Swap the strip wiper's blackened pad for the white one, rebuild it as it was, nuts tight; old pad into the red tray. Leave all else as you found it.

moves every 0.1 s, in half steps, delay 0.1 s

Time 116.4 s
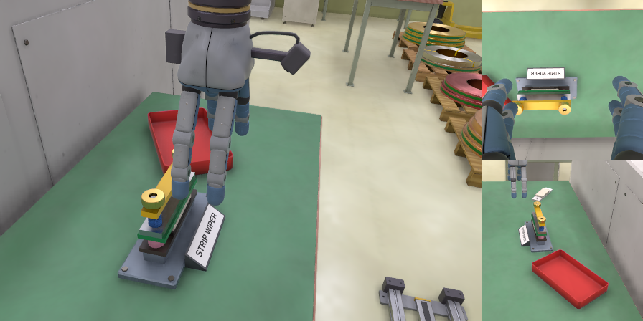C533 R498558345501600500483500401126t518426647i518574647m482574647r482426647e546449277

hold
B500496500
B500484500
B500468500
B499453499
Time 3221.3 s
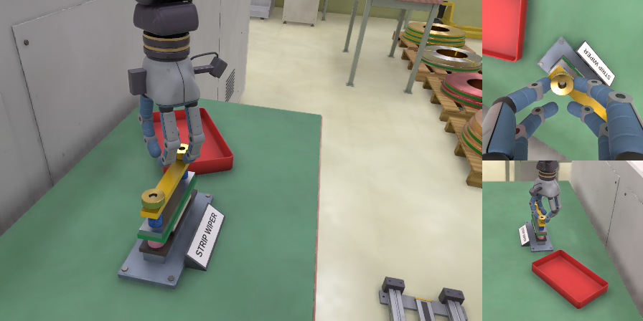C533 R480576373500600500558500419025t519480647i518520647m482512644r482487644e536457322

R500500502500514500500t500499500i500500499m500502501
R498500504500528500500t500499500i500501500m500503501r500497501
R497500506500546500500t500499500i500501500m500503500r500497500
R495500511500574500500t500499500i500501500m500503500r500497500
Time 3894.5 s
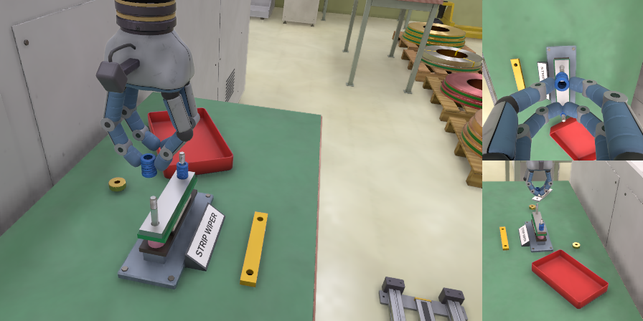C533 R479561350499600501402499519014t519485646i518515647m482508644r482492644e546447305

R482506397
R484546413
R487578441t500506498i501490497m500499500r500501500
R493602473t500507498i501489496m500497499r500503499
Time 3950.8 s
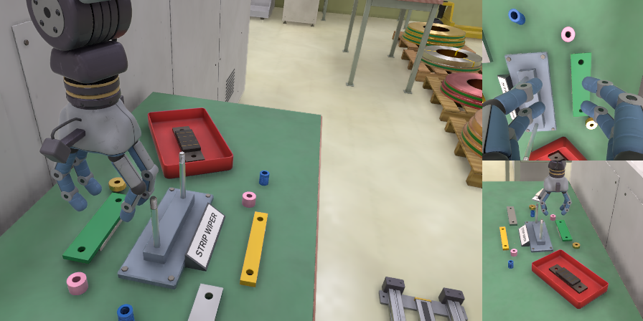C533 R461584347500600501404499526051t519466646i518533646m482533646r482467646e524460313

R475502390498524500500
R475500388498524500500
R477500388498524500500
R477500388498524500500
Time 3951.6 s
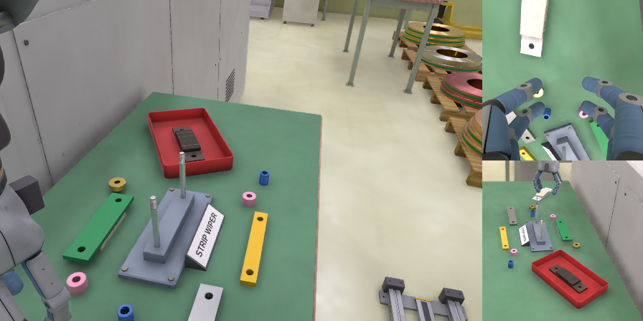C533 R452584305500600501417499555051t519466646i518533646m482533646r482467646e521457295

R477502390498524498500
R477510392498524498500
R481536410498520500500
R486560435498514500500
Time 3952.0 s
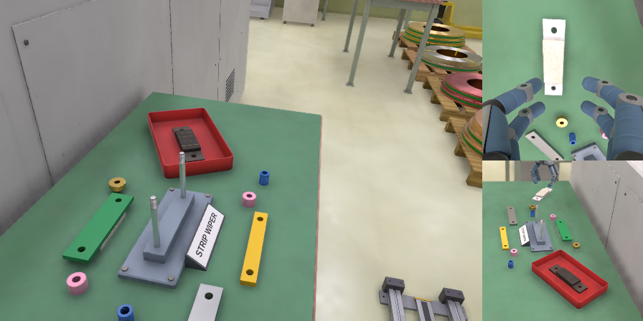C533 R447587280500600501428500570051t519466646i518533646m482533646r482467646e516460282

R492566467500508500500
R496552486
R500528498
R500512500
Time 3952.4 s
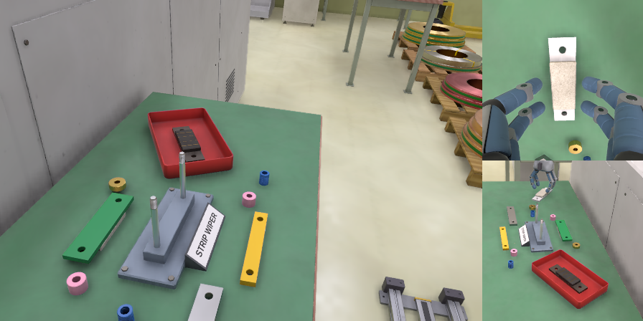C533 R446598276500600501431500572051t519466646i518533646m482533646r482467646e510465280

hold
hold
hold
R498510502
R498520504
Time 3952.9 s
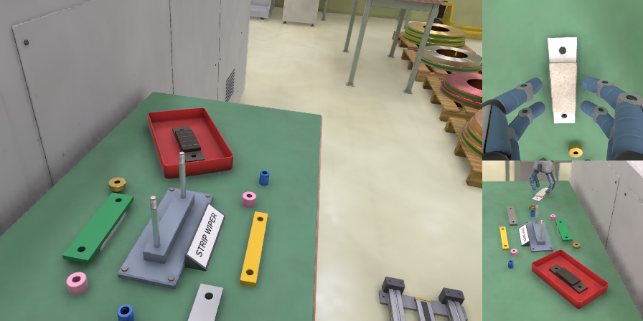C533 R446598276500600500431500572051t519466646i518533646m482533646r482467646e509466280

R498528502
R500526500
R500518500
hold
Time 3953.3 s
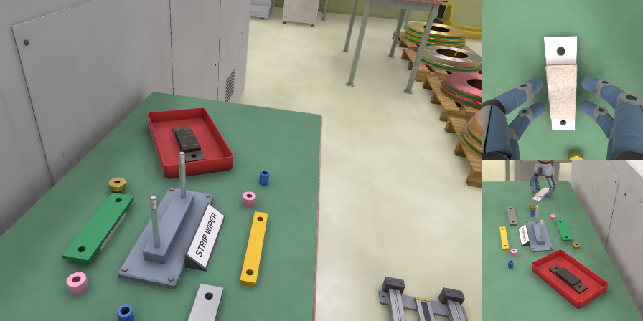C533 R445602276500600500431500572051t519466646i518533646m482533646r482467646e507468280

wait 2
Rt500503500i500497500m500497500r500503500
Rt500506500i500493500m500493500r500506500
Rt500509500i500490500m500490500r500510500
Rt500508500i500493500m500493500r500507500
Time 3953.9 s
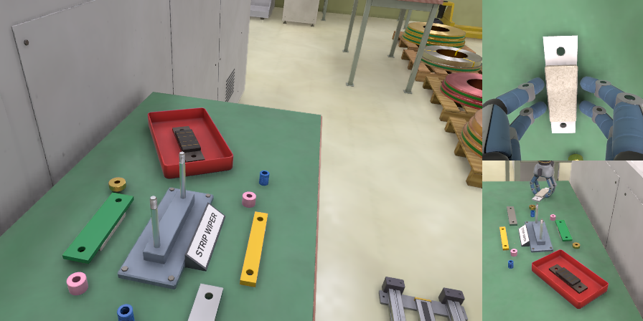C533 R445603276500600500431500572040t519472646i518528646m482528646r482472646e506468280

Rt500505499i500492498m500492498r500508498
Rt500512496i500482494m500482494r500518494
Rt500519493i500472489m500472489r500528489
Rt500519493i500472489m500472489r500528489
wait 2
R500480500
R500458500
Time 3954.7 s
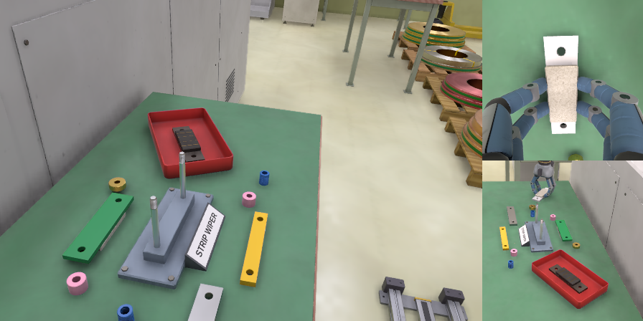C533 R445603276500600500431500572033t519475646i518525646m482525646r482475646e506468280

R500426500
R500404500
R502388502500498500500
R505390509
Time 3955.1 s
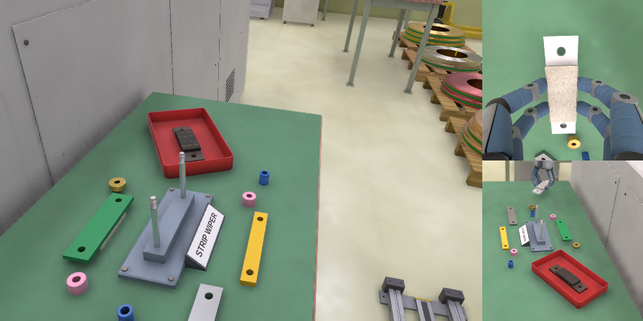C533 R445590276500600501431500572033t519475646i518525646m482525646r482475646e514462280

R516408534500492500500
R526432563500486500500
R536464588500482500500
R542486600500480500500
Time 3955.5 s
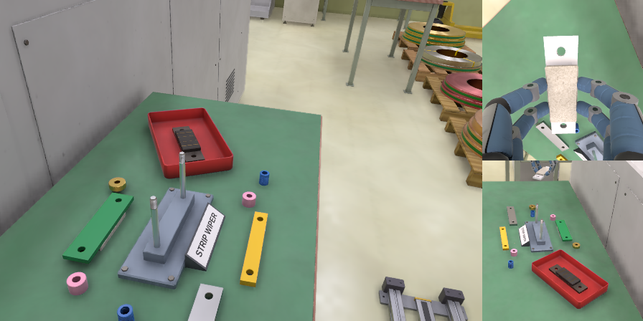C533 R449570285499600500426499567033t519475646i518525646m482525646r482475646e528453286

R543498606500478500500
R543500606500478500500
R543502606502478500500
R543500606502478500500
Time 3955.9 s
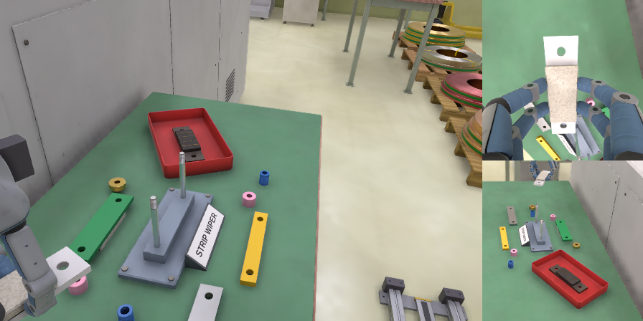C533 R458570306499600500417500555033t519475646i518525646m482525646r482475646e534451294

R543500606502478500500
R543498606502478500500
R544500606502478500500
R544500606500478500500
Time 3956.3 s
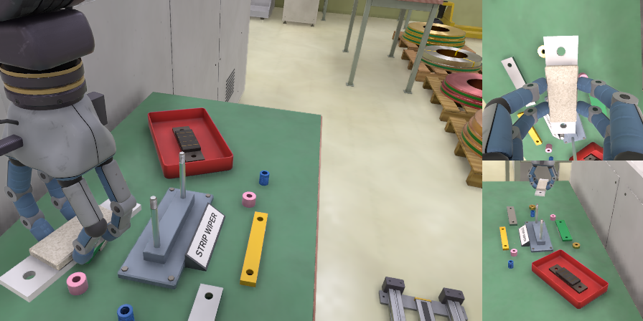C533 R467570328499600500409499541033t519475646i518525646m482525646r482475646e538450301

R544500606500478500500
R542500604502478498500
R540500600502478500500
R537504592502480500500
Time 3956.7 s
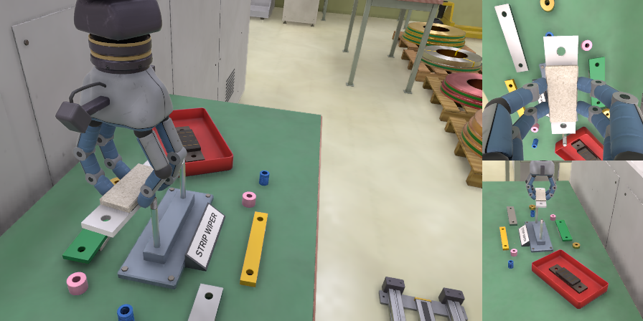C533 R476570349500600500404500527033t519475646i518525646m482525646r482475646e540451310

R530512569502486500500
R517520542502492500500
R506514519
hold
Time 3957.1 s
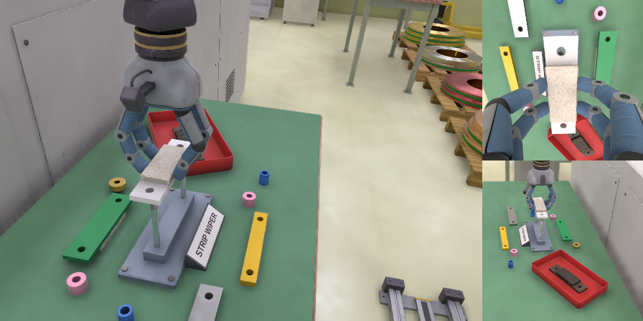C533 R481573362499600500402499518033t519475646i518525646m482525646r482475646e540452315

hold
hold
R500506498
R500512500
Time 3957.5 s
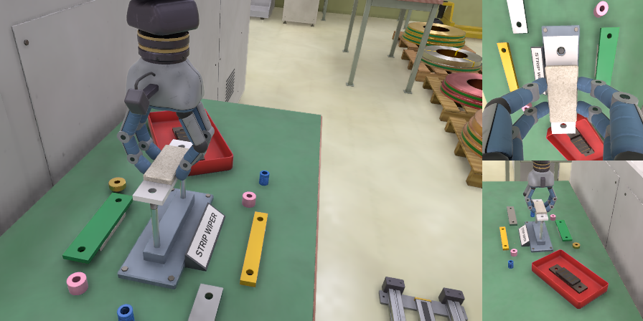C533 R481573362499600500402499518033t519475646i518525646m482525646r482475646e540453315

R500518500
R500522500
R500524500
R500520500
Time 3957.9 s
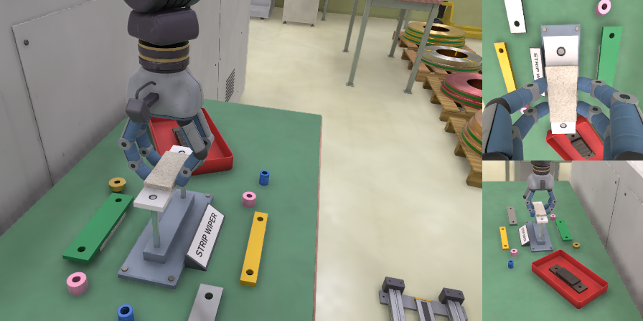C533 R481577362500600500402499518033t519475646i518525646m482525646r482475646e538454317

R500512500
hold
hold
hold
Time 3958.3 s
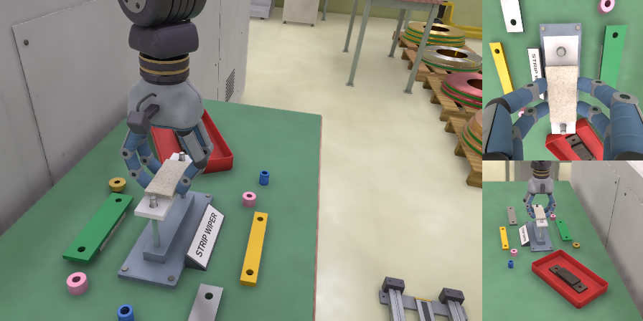C533 R481579362499600500402499518033t519475646i518525646m482525646r482475646e537454317

R500512500
R500528500
R500548500
R500558502
R500560502
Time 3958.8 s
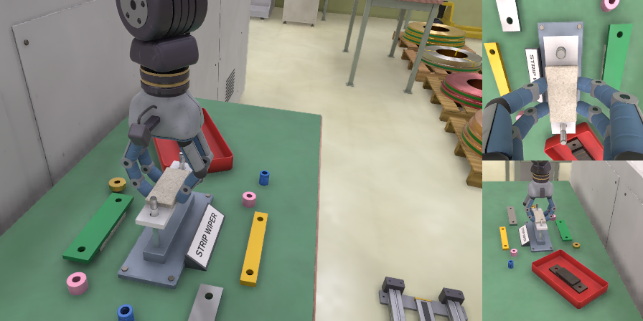C533 R481586362500600500402500518033t519475646i518525646m482525646r482475646e533457320

R500550500
R500536500
R500524500
hold
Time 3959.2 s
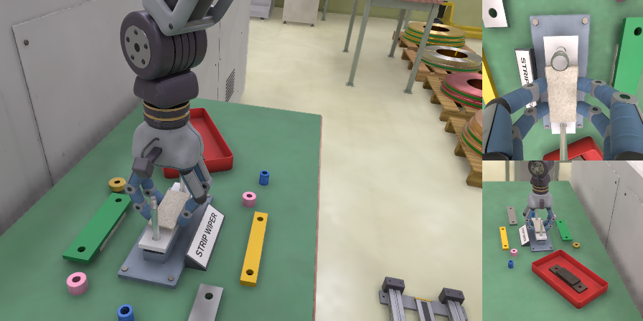C533 R481595362500600500402500518033t519475646i518525646m482525646r482475646e529461323

R500502500
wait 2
Rt500509497i500486496m500486496r500514496
Rt500499500i500499500m500499500r500501500
Ri500501500m500501500r500499500
hold
Rt500499500i500501500m500501500
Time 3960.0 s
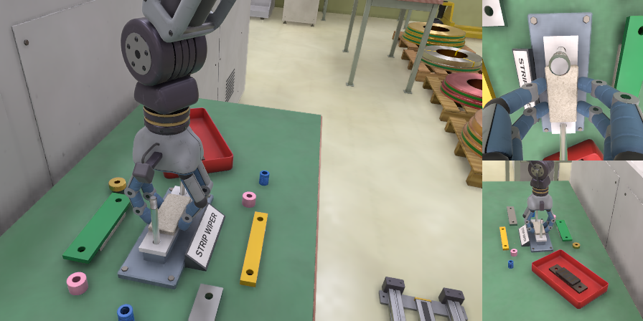C533 R481596362499600500402499518038t519473646i518527646m482527646r482473646e529461324

Rr500499500
Rt500495500i500505500m500505500r500495500
Rt500494500i500507500m500507500r500493500
Ri500506500m500506500
Ri500503500r500497500
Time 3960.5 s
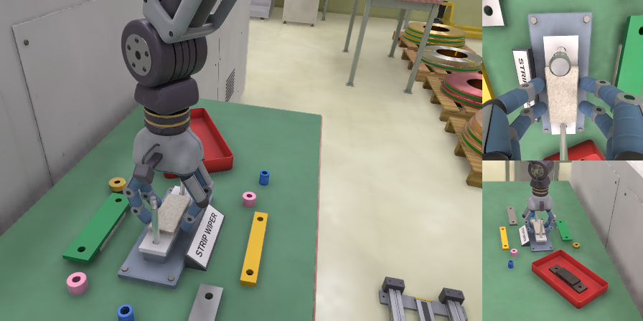C533 R481596362499600500402499518049t519468646i518532646m482532646r482468646e529461324

Rt500499501r500499501
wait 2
R500480500
R500456500
R500422500
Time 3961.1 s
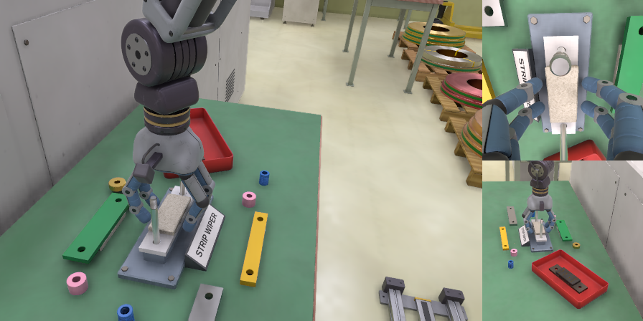C533 R481594362499600500402499518050t519466647i518533646m482533646r482466647e531459322

R502400500
R504384500
R509386505
R529402523
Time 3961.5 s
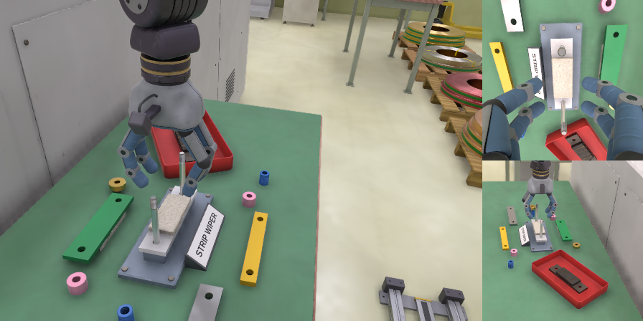C533 R481573362499600500402499518050t519466647i518533646m482533646r482466647e541452314

R553426544
R578460561
R589486570
R591500576
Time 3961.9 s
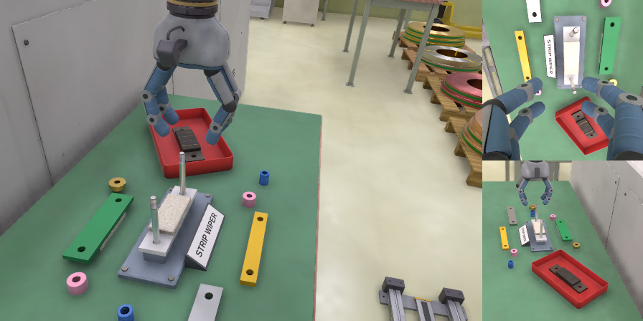C533 R491561370499600500402499518050t519467647i518533646m482533646r482466647e549449313

R589510574
R576536562
R558568548
R533594526
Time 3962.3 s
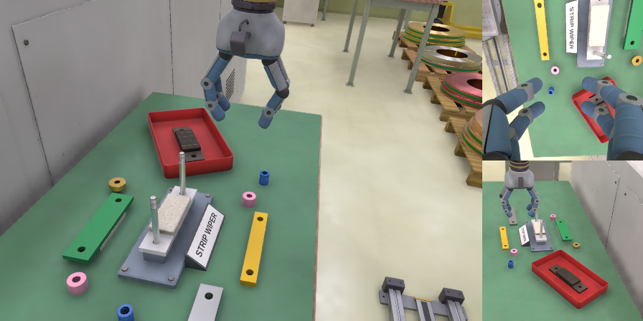C533 R510565385499600500402499518050t519467647i518533646m482533646r482466647e554450321

R514606513
R500612502
R498608502
R500586500
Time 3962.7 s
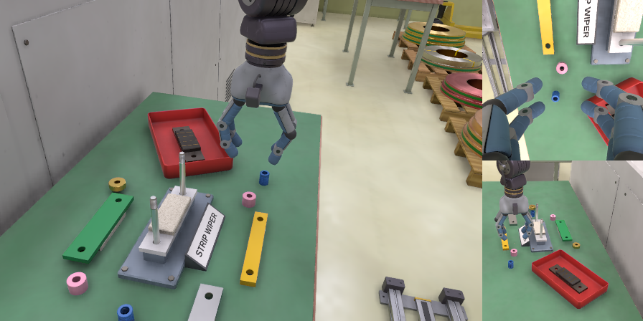C533 R512586387500600500402500518050t519467647i518533646m482533646r482466647e547457333

R500560500
R500530498
R500512500
hold
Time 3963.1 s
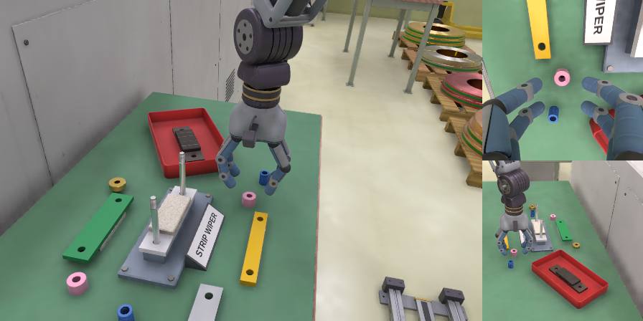C533 R512597387500600500402500518050t519467647i518533646m482533646r482466647e545461337

hold
R500510500t500502500i500499501m500499501r500502500
R500522500t500505500i500496501m500496501r500505500
R500530500t500505500r500505500
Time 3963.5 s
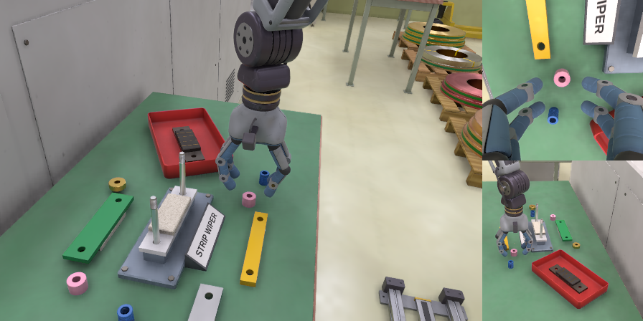C533 R512599387499600500402499518048t519468647i518532647m482533647r482468647e544462338

R500528500t500506500i500495500m500495500r500505500
R500518500t500501500i500498500m500498500r500502500
Rt500507499i500490498m500490498r500510498
Rt500501500i500498500m500498500r500502500
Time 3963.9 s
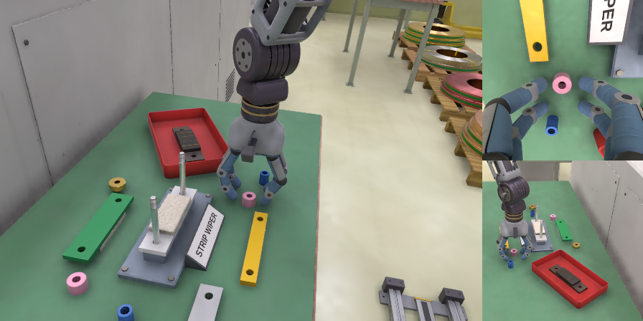C533 R512603387499600500402499518038t519473647i518527647m482528647r482473647e543464340

Rt500504499i500495499m500495499r500505499
Rt500501500i500500501m500500501r500500501
Rt500505500i500496500m500496500r500504500
Ri500496500m500496500
Rt500504500i500495500m500495500r500505500
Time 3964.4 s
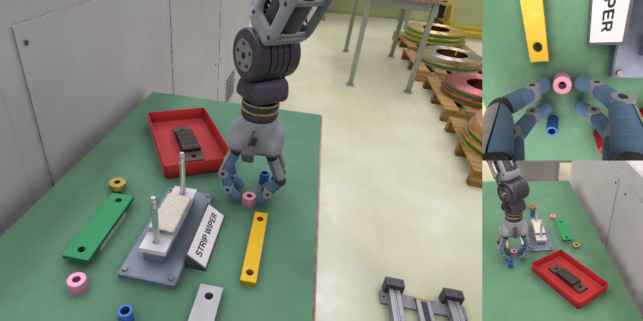C533 R512603387499600500402499518026t519479646i518522647m482522646r482479646e543464340

Rt500505500i500495500m500495500r500505500
Ri500495500m500495500
Rt500501500i500498500m500499500r500501500
Rt500504498i500491497m500494498r500506498
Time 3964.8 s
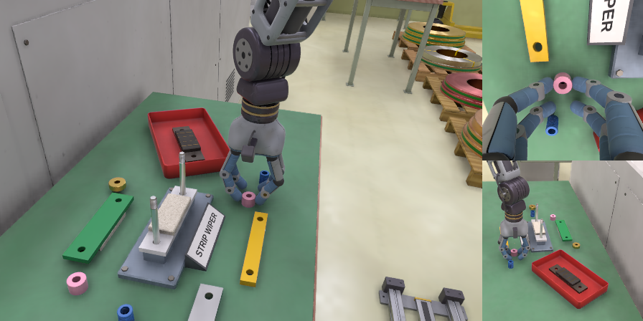C533 R512603387499600500402499518022t519482647i518519647m482517646r482483646e543464340

Rt500509496i500485494m500488495r500513495
Rt500512495i500481492m500484493r500516493
Rt500512495i500483493
Rt500514495i500481493m500492497r500507497
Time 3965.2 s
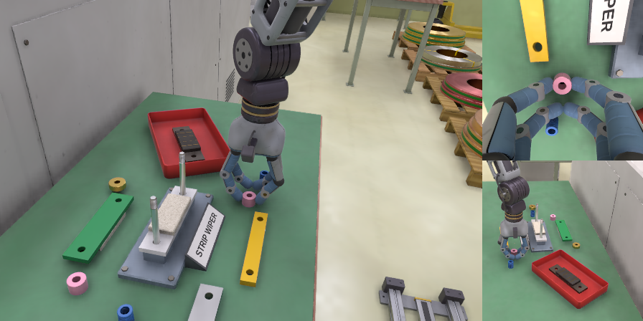C533 R512603387499600500402499518019t519482646i518517646m482507642r482494642e543464340

Rt500509497i500487496m500499500r500501500
Rt500506498i500492497m500504502r500496502
Rr500497502
R500496500i500491497
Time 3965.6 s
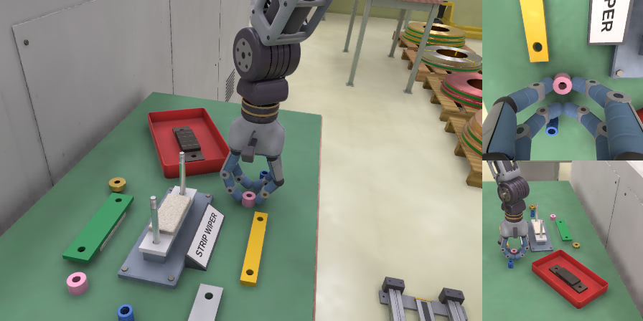C533 R512603387499600500402499518020t519482646i518518646m482508643r482492643e543464340

R500480500m500501501
R500458500
R500424500
R498398500
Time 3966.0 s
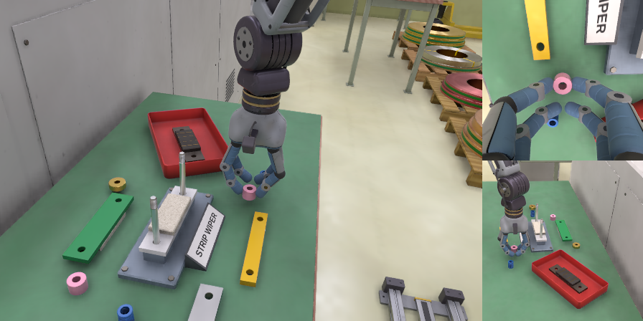C533 R512597387499600500402499518020t519482646i518518646m482510644r482491644e544462338

R490384497
R473390491i500490497m500499499r500501499
R444412484t500508498i500488497m500497499r500503499
R415440478t500509497i500486495m500495498r500504498
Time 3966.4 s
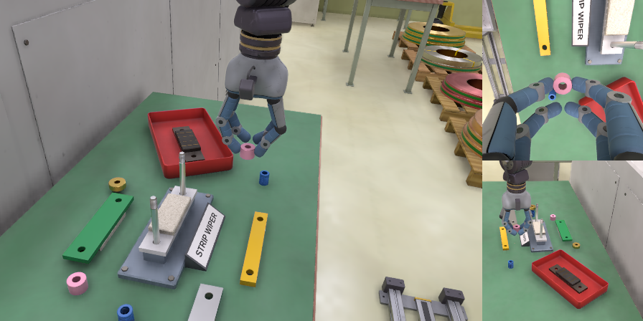C533 R509575386499600500402499518020t519482646i518518646m482509644r482491644e550453327

R396472474t500511497i500484495m500494498r500505498
R396494472t500507498i500490497m500501501r500499501
R417514479m500502501
R446520486t500506498r500498501
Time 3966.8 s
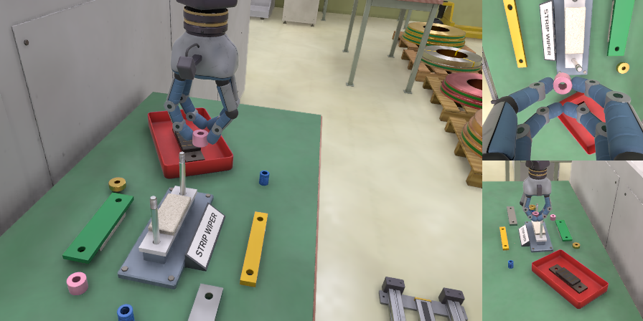C533 R487571381500600500402500518020t519483647i518518647m482508644r482492644e541455324

R475516495i500491497m500502500r500498500
R492506497t500505498i500492497m500503500r500497500
Ri500493498m500503501r500497501
Rr500498501
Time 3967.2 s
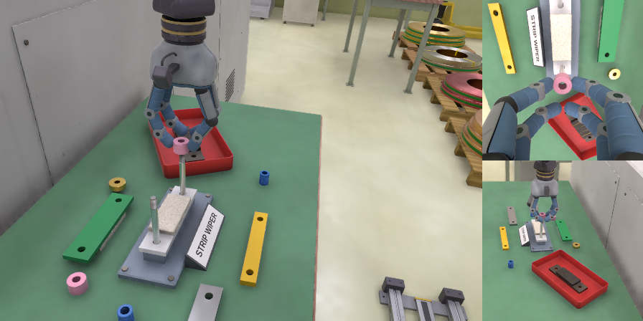C533 R484573380500600500402500518020t519482647i518518647m482511644r482490644e539456324

Rt500506498i500491497m500499500r500501500
R500506500
R500512502
R500518502
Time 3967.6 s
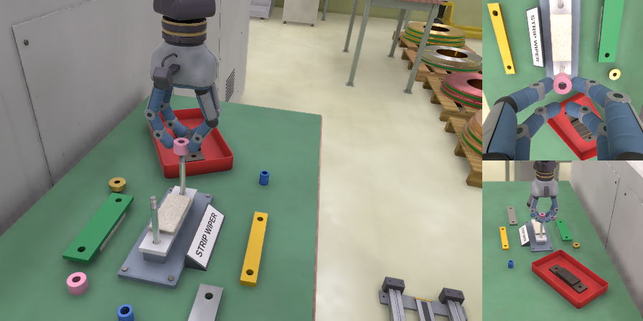C533 R484574380500600500402500518020t519482647i518518647m482510644r482490644e539457325

R502522500
R500522500
R500520500
R500512500
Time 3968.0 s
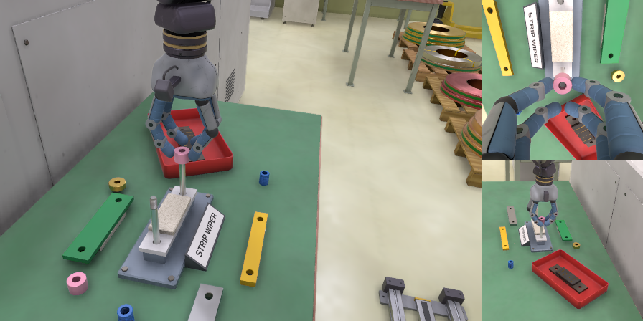C533 R484577380500600500402500518020t519482647i518518647m482510644r482490644e538458326

hold
hold
R500520500
R500542500
R500564502
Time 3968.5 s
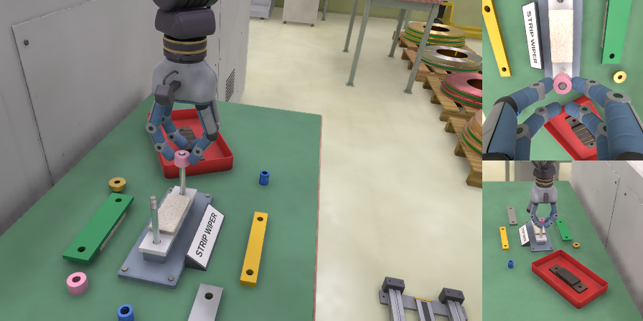C533 R484581380500600500402500518020t519482647i518518647m482510644r482490644e536460328

R500568502
R500556500
R500534500
R500516500
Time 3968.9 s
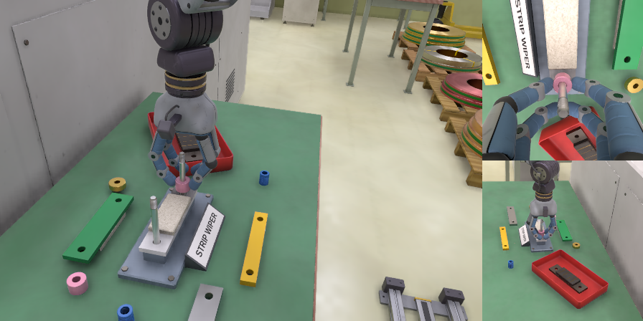C533 R484592380500600500402500518020t519482647i518518647m482510644r482490644e532463332

hold
Rt500507497i500490497m500499499r500501499
Rt500508497i500488496m500497499r500503499
Rt500507498i500490497m500497499
Rt500502499i500497499m500499500r500501500
Rt500499500i500501500m500502501r500498501
